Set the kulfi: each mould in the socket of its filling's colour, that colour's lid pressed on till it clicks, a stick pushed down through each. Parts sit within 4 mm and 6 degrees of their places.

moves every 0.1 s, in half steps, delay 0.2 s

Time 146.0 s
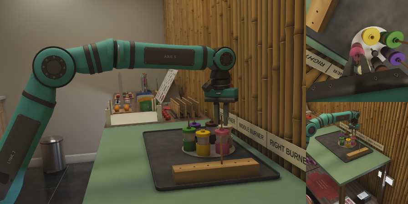C508 R559558498500600500416500555027

R497482494
R495468485
R489454459
R481444429
R473446397
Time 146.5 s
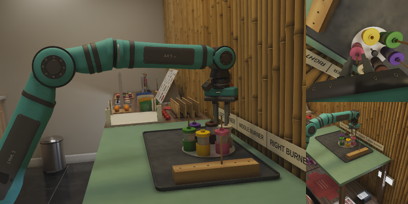C508 R559556498500600500416500555027

R466456377
R466470366
R464480362
R465488360
R464492365
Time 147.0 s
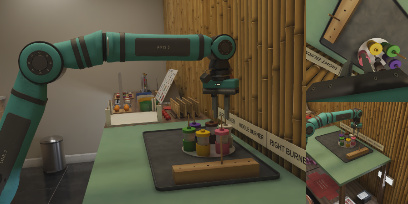C508 R555548480500600500416500555027

R468500378
R471506398
R480510426
R487514451
R492510474
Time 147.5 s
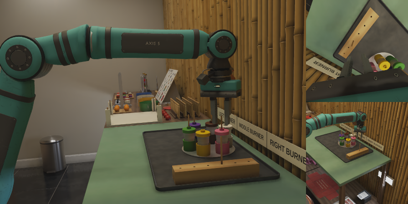C508 R549547456500600500416500555027

hold
hold
hold
hold
R498506499
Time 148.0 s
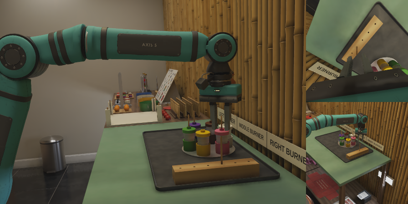C508 R547549450500600500416500555027

R498518499
R498536499
R498550499
R498554499
R497552498
R498540499
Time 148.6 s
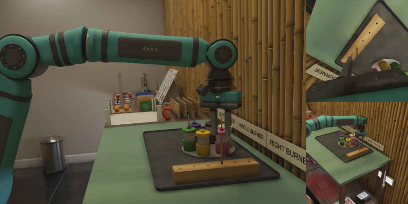C508 R547555450500600500416500555027

R497528498
hold
hold
hold
R498498499500500500473
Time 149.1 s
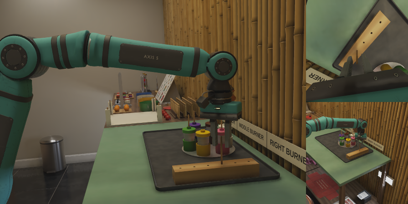C508 R547562450500600500416500555027

hold
hold
hold
R498494499
R498482499
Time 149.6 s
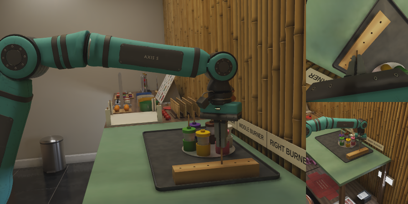C508 R547562450500600500416500555004

R498462499
R498428499
R496398502
R494378519
R491372543
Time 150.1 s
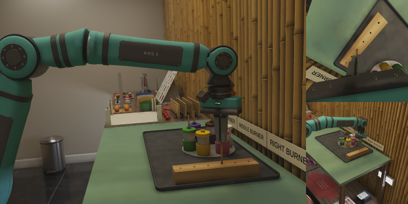C508 R548558450500600500416500555004

R489388576
R485410604
R482438625
R479456638
R479472642
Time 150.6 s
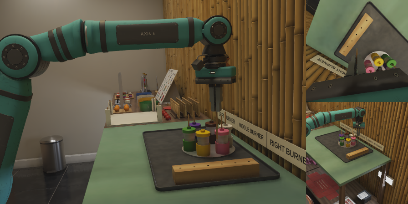C508 R546535461500600499417500555004

R480482640
R481492627
R483500610
R487506580
R491512552
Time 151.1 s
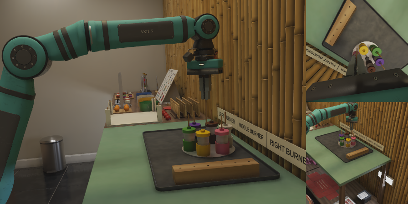C508 R543531487500600499417500555004

hold
hold
hold
R497498501
hold
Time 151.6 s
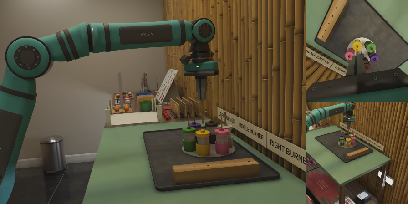C508 R542533496500600500417500555004

hold
R497508498
R497520498
R497534498
R497542498
R497546498
R497552498
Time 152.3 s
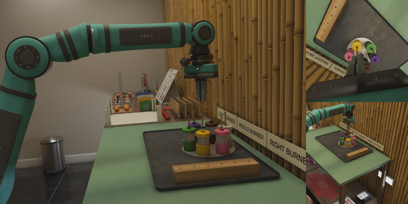C508 R542536496500600500416500555004

R498562499
R497574498
R498582499
R497578498
R497562498
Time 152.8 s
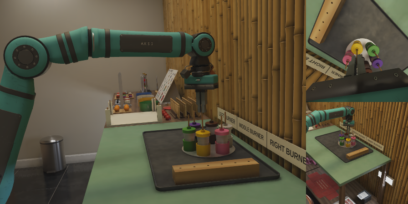C508 R541546496500600500416500555004

R497546498
hold
R498514499
hold
hold
